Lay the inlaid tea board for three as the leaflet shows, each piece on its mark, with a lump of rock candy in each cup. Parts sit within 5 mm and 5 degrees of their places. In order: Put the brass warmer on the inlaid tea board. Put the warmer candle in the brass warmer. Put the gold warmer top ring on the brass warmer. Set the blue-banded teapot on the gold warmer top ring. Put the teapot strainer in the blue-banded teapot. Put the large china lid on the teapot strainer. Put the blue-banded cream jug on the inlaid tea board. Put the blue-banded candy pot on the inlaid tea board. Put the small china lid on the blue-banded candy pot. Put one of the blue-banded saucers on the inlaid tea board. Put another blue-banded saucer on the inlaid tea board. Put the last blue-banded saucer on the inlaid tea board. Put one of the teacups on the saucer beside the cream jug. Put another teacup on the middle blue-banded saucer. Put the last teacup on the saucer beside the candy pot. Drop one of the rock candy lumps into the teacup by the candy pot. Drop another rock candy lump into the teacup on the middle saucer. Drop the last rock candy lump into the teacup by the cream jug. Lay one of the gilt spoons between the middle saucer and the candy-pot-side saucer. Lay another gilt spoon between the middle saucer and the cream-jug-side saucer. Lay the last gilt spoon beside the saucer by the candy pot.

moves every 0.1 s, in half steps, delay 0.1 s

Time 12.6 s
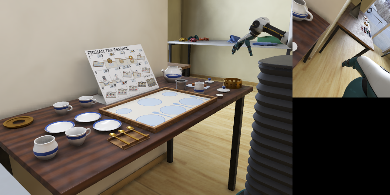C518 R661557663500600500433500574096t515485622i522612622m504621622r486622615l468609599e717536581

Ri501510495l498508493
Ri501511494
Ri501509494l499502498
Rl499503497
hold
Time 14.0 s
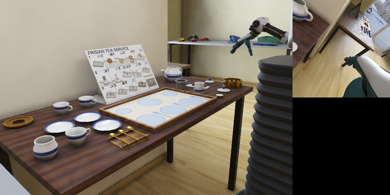C518 R661556662500600500433500574096t515485622i523625615m504625621r486623615l465618591e717536581

hold
R485502476500496500500
R469510453500492500500
R452520427500490500500
R445524414500488500500
R440526402500486500500
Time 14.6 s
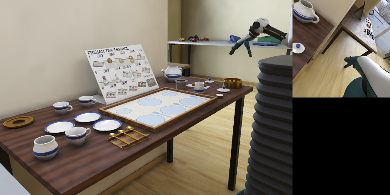C518 R657558655500600500430500571096t515485622i523625614m504625621r486623615l465618591e718539578

R437528400500484500500
R437528400500484500500
R436528401500484500500
R439526404500484500500
R443526411500486500500
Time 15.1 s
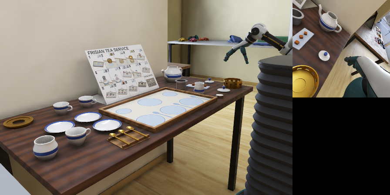C518 R642566632500600500422500562096t515485622i523625614m504625621r486623615l465618591e711553566

R451522422500488500500
R459518437500490500500
R475508460
hold
hold
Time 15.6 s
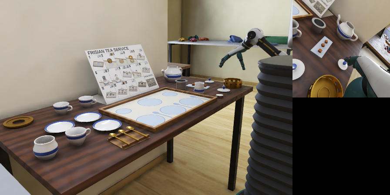C518 R631571615500600501416499555096t515485622i523625614m504625621r486623615l465618591e695564550

R500498500
hold
hold
hold
R497498497
hold
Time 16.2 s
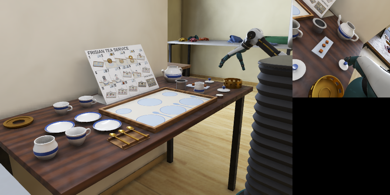C518 R631571615500600500416500555096t515485622i523625614m504625621r486623615l465618591e695564550

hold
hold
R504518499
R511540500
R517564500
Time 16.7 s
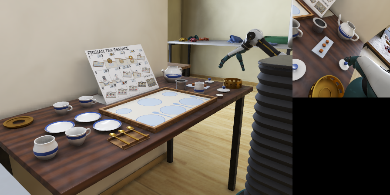C518 R631574615500600500416500554096t515485622i523625614m504625621r486623615l465618591e695564550

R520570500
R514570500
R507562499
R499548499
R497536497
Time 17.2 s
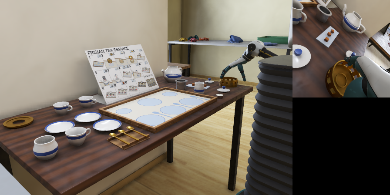C518 R634590615500600500416500554096t515485622i523625614m504625621r486623615l465618591e702565544

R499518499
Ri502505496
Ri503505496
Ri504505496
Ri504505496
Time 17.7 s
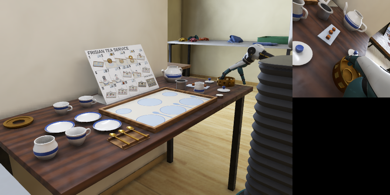C518 R634593615498600501416498555096t515485622i524631610m504625621r486623615l465618591e702566542

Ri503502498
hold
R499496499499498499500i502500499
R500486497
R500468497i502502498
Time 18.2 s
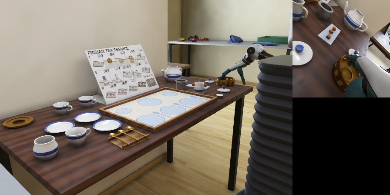C518 R634593616499600500416499554096t515485622i526633608m504625621r486623615l465618591e702566542

R499448499i502503497
R499438499
R499438499
R499442499
R499460499
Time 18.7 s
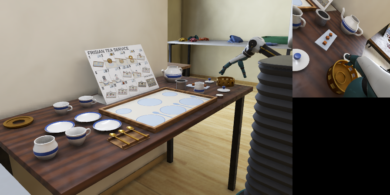C518 R634582615500600500416500554096t515485622i528632609m504625621r486623615l465618591e702564546

R499478499
hold
hold
hold
R491490511
R481482524
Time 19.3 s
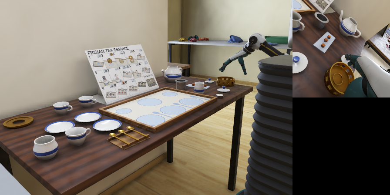C518 R634578616500600500416500554096t515485622i528632609m504625621r486623615l465618591e702564549

R472474538
R468472542
R471472542
R474476536
R484484521
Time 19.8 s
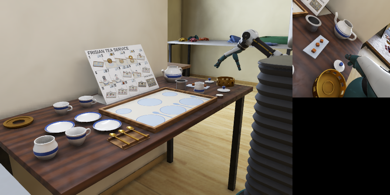C518 R628573625500600500416500554096t515485622i528632609m504625621r486623615l465618591e692561556

hold
hold
hold
hold
hold
hold
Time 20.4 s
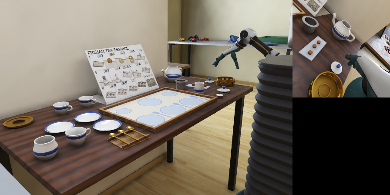C518 R626572627500600500416500554096t515485622i528632609m504625621r486623615l465618591e689560559

R501498499
hold
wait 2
R500516497
R500540497i501503498
R500562494
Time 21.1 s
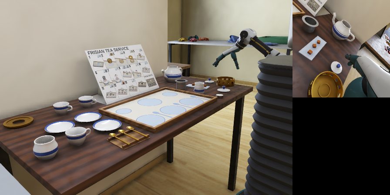C518 R627572627500600500416500554096t515485622i528632609m504625621r486623615l465618591e690560558

R500568497
R502566496
R500558497
R500546497
R500534497
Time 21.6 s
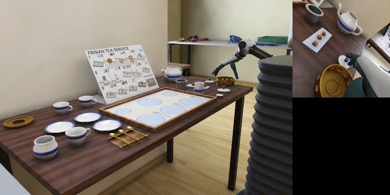C518 R627589627500600500416500554096t515485622i528635606m504625621r486623615l465618591e691563552

R500518497
hold
hold
hold
Rt500514502i493453519m500470504r502472507l507479515
Rl508477515
